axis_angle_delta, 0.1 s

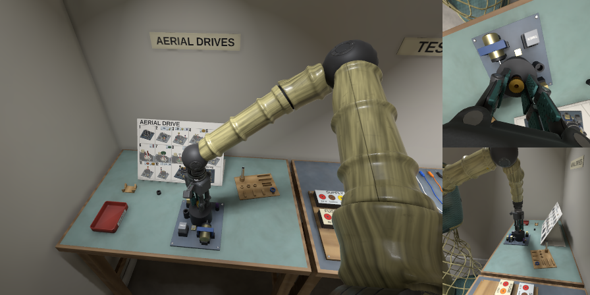R 622 -205 937, -1 0 -100, 93 38 0, 33. Base. Head -28 39. Camera 126 -40 1634, 69 -36 -64, -46 -89 0

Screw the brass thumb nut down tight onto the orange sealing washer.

position: 0.0 0.0 0.1; rotation: 0.00 0.00 1.00 23.0
base: 0.0 0.0 0.0
